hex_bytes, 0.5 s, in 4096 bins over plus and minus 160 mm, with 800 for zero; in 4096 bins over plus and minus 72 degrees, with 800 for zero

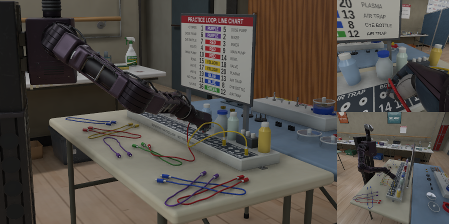R 133 446 1670, 11 76 65, 99 -5 -11, 2, tips 11 28 104, 14 48 105, 6 38 53, -9 36 47, -18 35 42. Base. Camera 526, 0 22 97, 100 0 0

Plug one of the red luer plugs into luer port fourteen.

85B7CD8E688279186AFFF800800800800800800800800800800800800800800800800800800
